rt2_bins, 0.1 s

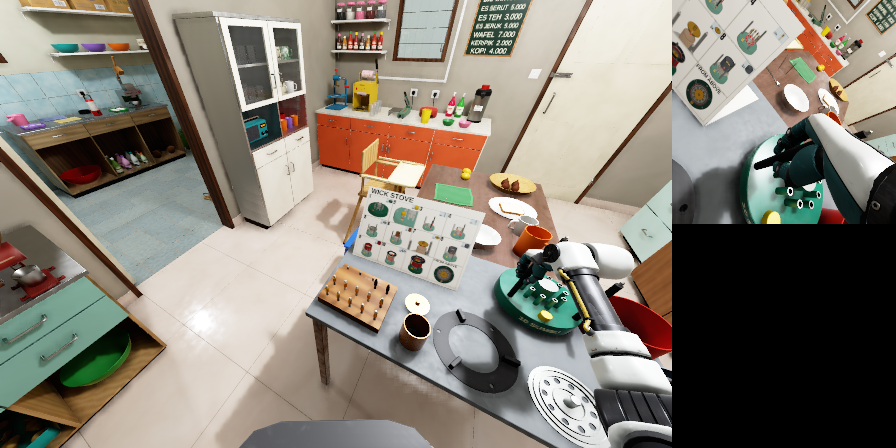R 504 -598 155, 0 -3 -100, 99 -16 0, 8, tips 15 32 124, 24 55 125, 6 55 125, -10 43 56, -22 42 51. Base. Head -1 39. Camera 81 -9 726, 77 -1 -64, -2 -100 -1

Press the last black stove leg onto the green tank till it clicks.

0 128 128 129 128 128 128 255 128 128 128 128 128 128 128 128 128 128 128 128 128 128 128 128 128 128 128 128
